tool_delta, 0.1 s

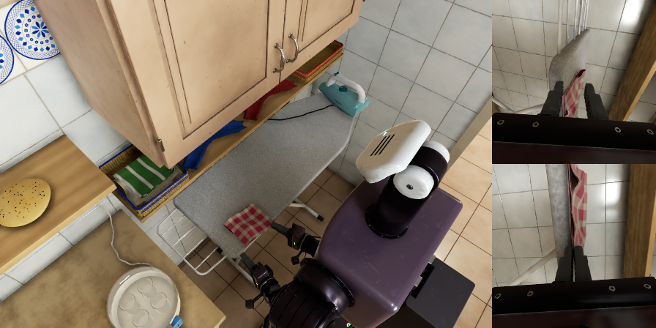R 93 1256 600, -82 11 57, -9 -99 6, 3. L -24 1233 456, -58 22 78, -16 -97 15, 30. Base. Camera 2140, -1 81 58, 100 2 0

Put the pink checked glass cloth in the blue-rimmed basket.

R494500493500500500497 L495494500497500503505 B500500500
